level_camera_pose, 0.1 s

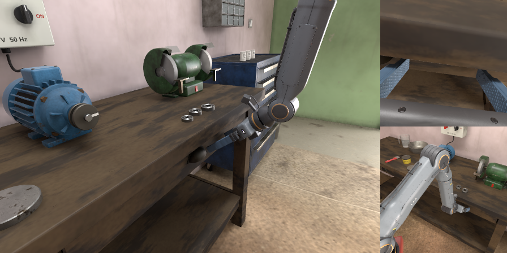R 97 375 733, -64 62 46, 58 0 81, 128. Camera 409, -2 39 92, 100 5 0
R524594433436562546558500581128

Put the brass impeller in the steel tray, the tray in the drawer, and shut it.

R521594435436561546558500581128
